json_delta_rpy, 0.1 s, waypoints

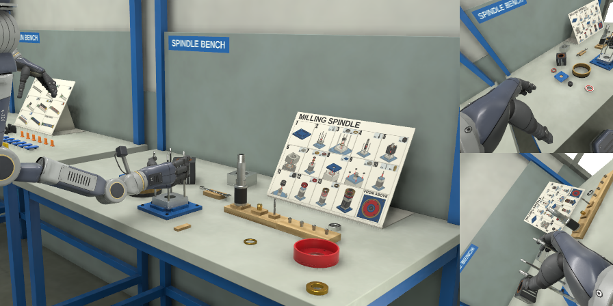R 574 -237 1002, 79 60 13, 61 -79 3, 81, tips 15 0 124, 20 102 125, 4 89 125, -13 94 122, -28 103 103. L 462 350 1154, -8 -33 -94, -97 25 0, 96, tips 15 12 123, 21 -106 124, 4 -106 125, -13 -107 122, -28 -104 102. Base. Camera -431 -1467 1382, 70 68 -22, 70 -71 1

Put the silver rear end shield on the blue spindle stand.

{"right": {"position": {"x": 0.0, "y": 0.0, "z": -4.0}, "rotation": {"roll": -0.5, "pitch": 0.1, "yaw": 0.4}, "grip": 0.70, "thumb": {"thumb_x": -0.3, "thumb_y": 35.9, "thumb_z": -1.0}, "index": {"index_x": -0.7, "index_y": -17.1, "index_z": 3.1}, "middle": {"middle_x": 0.5, "middle_y": -15.6, "middle_z": -1.3}, "ring": {"ring_x": 0.7, "ring_y": -11.1, "ring_z": 0.6}, "little": {"little_x": 0.1, "little_y": 0.2, "little_z": 0.3}}, "left": {"position": {"x": 0.1, "y": -0.5, "z": 0.2}}, "base": {"forward": 0.0, "left": 0.1, "turn_left": 0.0}}
